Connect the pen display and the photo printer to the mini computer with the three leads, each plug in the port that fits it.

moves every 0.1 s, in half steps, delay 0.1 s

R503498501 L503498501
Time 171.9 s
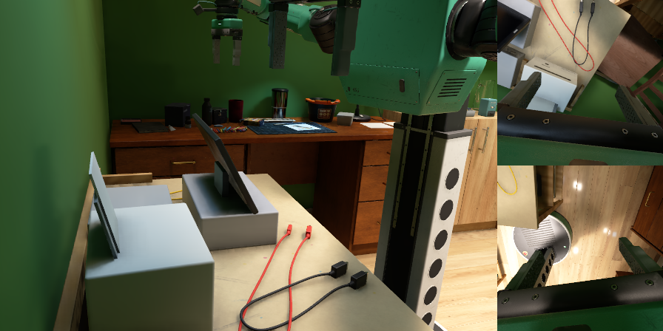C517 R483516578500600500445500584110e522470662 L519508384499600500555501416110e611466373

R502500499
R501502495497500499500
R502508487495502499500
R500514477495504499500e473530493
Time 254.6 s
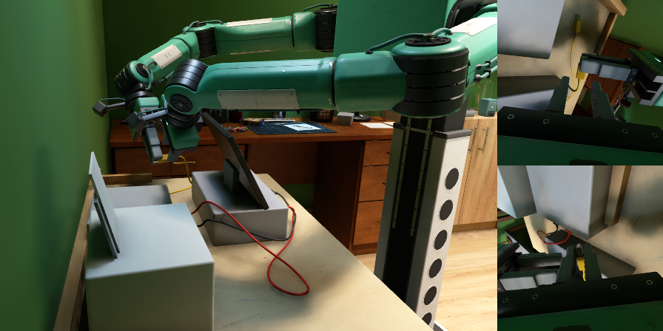C517 R452564466535572441463569562012e464500583 L460557464471569566465428560032e564509397

L500504507
L496512514500498500500
L494518522
L494522526
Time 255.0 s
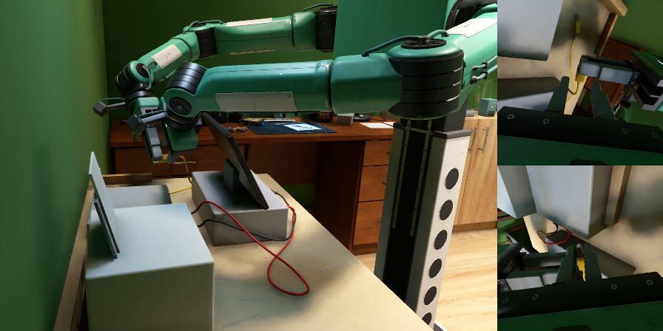C517 R452564466535572441463569562012e464500583 L459559467470569566464428559032e563511399

L493522525
L494518517501498502500
L497510511
L501504506
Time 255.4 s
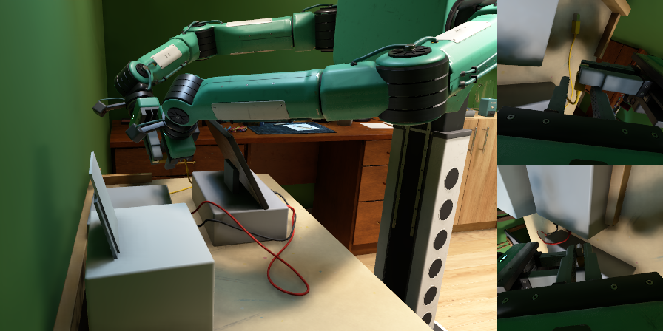C517 R452564466535572441463569562012e464500583 L457564471469568566464427559032e561513402

hold
L503498501
L503498501498500501468
hold
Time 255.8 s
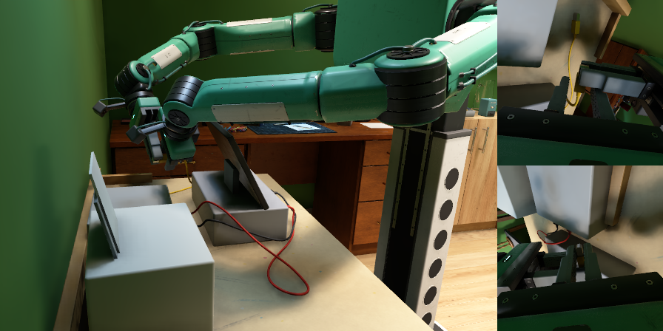C517 R452564466535572441463569562012e464500583 L457564471469569566464428559024e561513403

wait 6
L503496498
hold
hold
R503500501500500500516
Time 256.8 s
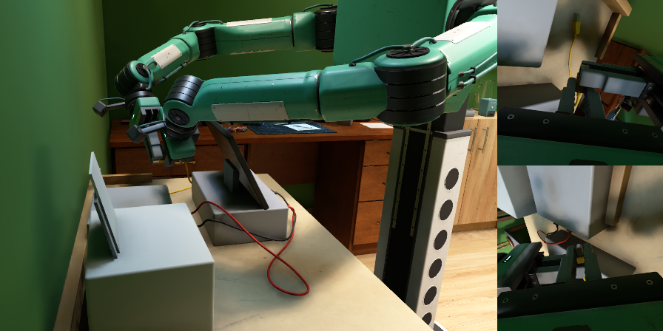C517 R452563466535572441463569562012e464500583 L457564471469569566464428559014e561513403

hold
hold
hold
R502496499
R500492504
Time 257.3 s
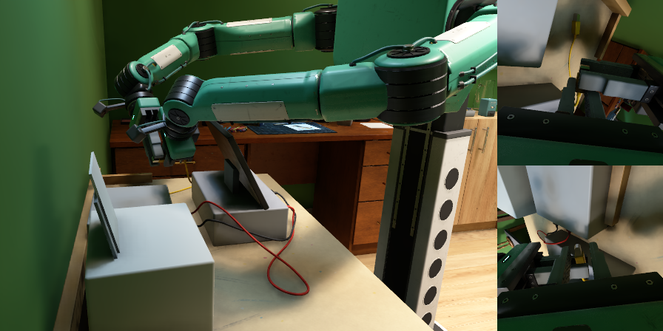C517 R452564466536572441464569562028e464500583 L457564471469569566464428559014e561513402

R498484508
R492474518 L509500495493504495500
R485464527 L514504488482508489500
R482458533 L519512477469512483500
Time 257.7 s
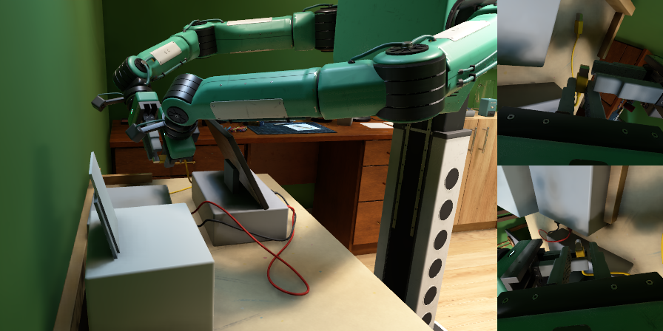C517 R450559470535572441463569562028e464498587 L458565470474574562464433565014e559510403

R484460532 L526518469458518476500
R489468525 L531520461448520474500
R493478516 L532518456444520475500
R499488505 L530514455443520477500
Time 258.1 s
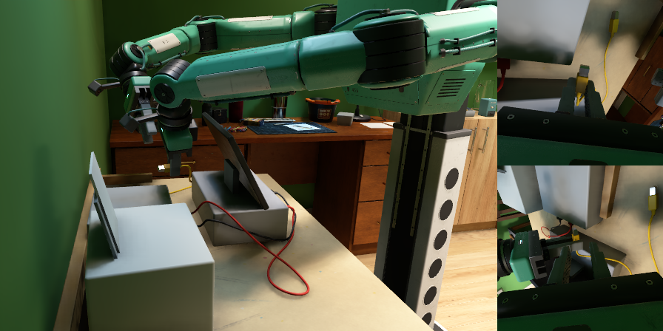C517 R446552475535572440463569562028e465495592 L464569462496594533465467588014e551498410

L525512460448518482500
L521508469460512486500
L516504479474508492500
hold
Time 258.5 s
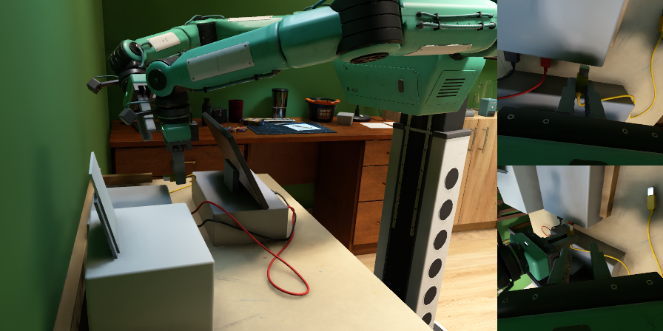C517 R446552475536572441463569562028e465495591 L467572456508600504473499596014e546491417

R504498500 L505500497497502499500
hold
L503498501
hold
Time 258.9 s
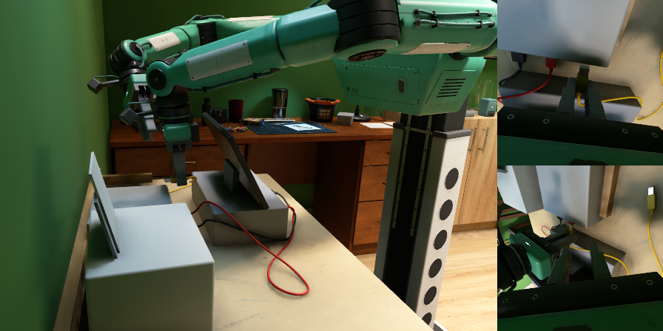C517 R446552475536572441463569562028e465495592 L468572455508600502473500596014e546491418

hold
hold
L504498502
hold
hold
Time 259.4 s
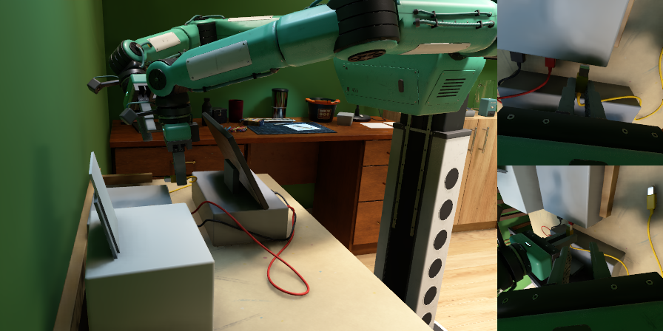C517 R446552475536572441463569562028e465495592 L468572456508600502473500596014e545491418

hold
L509498499
L515500503
L518510503499500503500
L517520502
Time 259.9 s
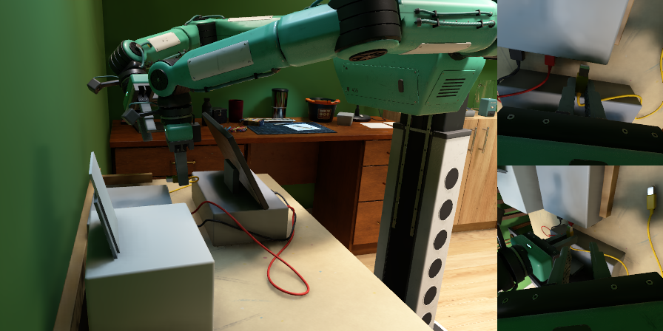C517 R446552475536572441463569562028e465495592 L469573456508600502473500596014e546491416

L512530500
L507540500
L503544501
L502542499e495522515
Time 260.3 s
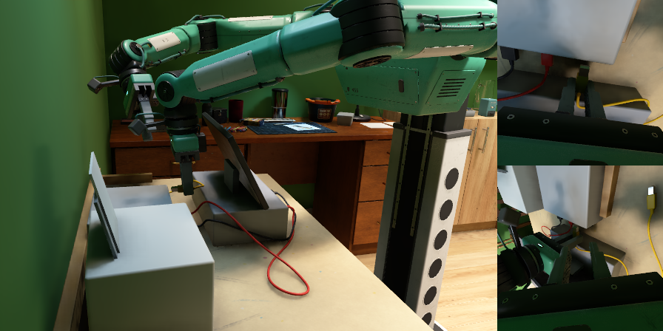C517 R446552475536572441463569562028e465495592 L471580456508600502474500596014e546495417

L503534498e494518513
L503524501
hold
hold
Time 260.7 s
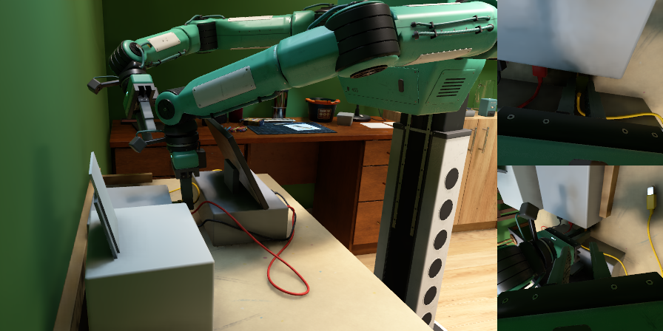C517 R446552475536572441464569562028e465495591 L471587456508600502473500596014e546498418

hold
hold
hold
L496500498501498502500
L491500496
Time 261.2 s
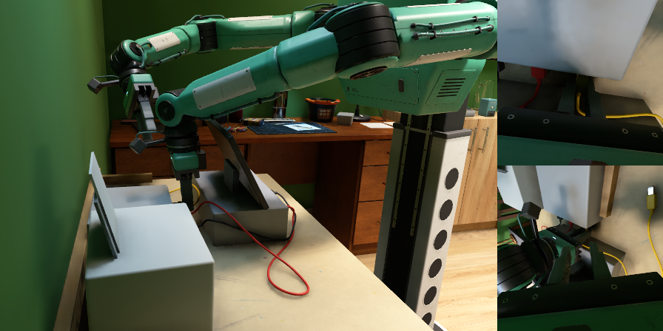C517 R446552475536572441463569562028e465495592 L471587456507600502473500596014e546498418

L491498496
L491498496
hold
hold
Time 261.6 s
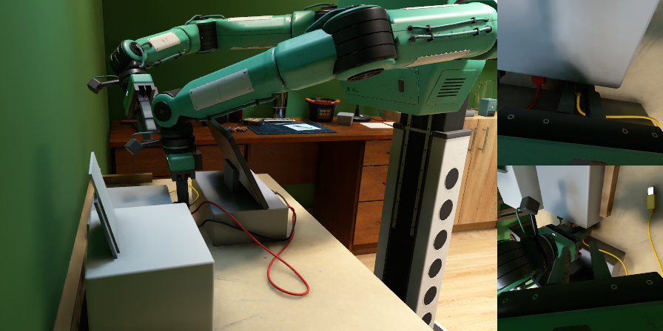C517 R447552475536572441463569562028e465495591 L469587456507600502473500596014e545499420

hold
L495498496
L490498494
L487498494
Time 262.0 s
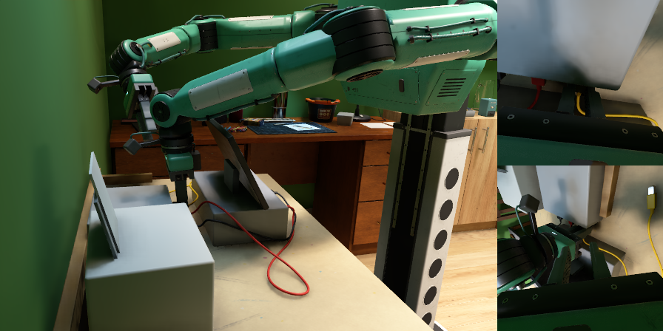C517 R447552475536572441463569562028e465495591 L468587456508600503473500596014e545499420

L482498492
L479498491
L479498491
L483500491
